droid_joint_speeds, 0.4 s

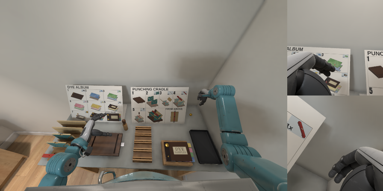R joints 25 20 8 87 11 -76 9, 534 -419 201, 1 0 -100, 95 -31 1, 35, tips 15 22 124, 24 72 125, 6 72 125. L joints -31 12 2 132 27 -29 32, 360 191 230, 49 -60 -63, -87 -39 -31, 96, tips 15 12 123, 21 -106 124, 4 -106 125. Torso joints 508. Base. Camera 101 -3 716, 70 -2 -72, -3 -100 0

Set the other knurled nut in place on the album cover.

[-0.10, -0.10, -0.04, -0.69, -0.05, 0.81, -0.06, 0.63, 0.000, 0.000, 0.000, 0.000, 0.000, 0.000, 0.000, 0.000, 0.000, 0.00, 0.00, 0.00, 0.00, 0.00, 0.00, 0.00, 0.00, 0.000, 0.000, 0.000, 0.000, 0.000, 0.000, 0.000, 0.000, 0.000, 0.000, 0.000, -0.001, 0.000]
